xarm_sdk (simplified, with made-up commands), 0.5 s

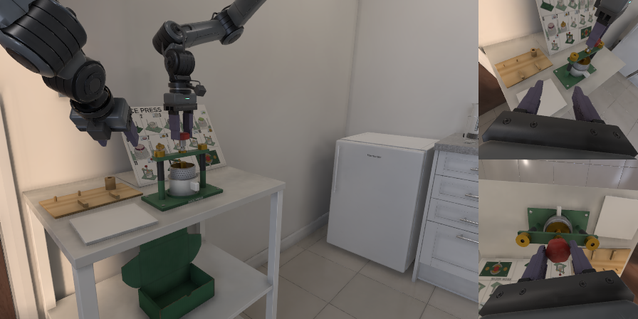R 251 -3 199, 0 0 -100, -23 97 0, 45. L 158 228 224, 58 -53 -61, -68 -74 0, 58. Base. Camera -475 495 334, 68 -70 -24, -72 -70 1
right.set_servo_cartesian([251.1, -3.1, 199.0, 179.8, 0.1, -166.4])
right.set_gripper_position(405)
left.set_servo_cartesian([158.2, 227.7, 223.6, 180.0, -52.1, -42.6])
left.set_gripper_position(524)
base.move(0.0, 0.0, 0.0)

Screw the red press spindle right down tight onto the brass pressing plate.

right.set_servo_cartesian([251.0, -2.9, 199.3, 179.8, 0.1, -165.1])
right.set_gripper_position(541)
left.set_servo_cartesian([158.1, 227.5, 223.7, 180.0, -52.1, -42.6])
base.move(0.0, -0.1, 0.0)
